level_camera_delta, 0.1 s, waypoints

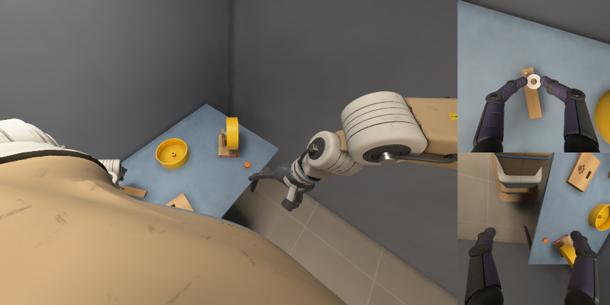R 134 453 152, -21 98 4, -84 -20 51, 126, tips 0 -74 146, 0 74 147. L -530 687 283, -46 87 17, 35 1 94, 20, tips 0 19 146, 0 -18 146. Base. Camera 799, 0 84 54, 100 0 0

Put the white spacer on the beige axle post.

R501500500i500500500 L481498494501489501485t500494498i500509497 B500500499
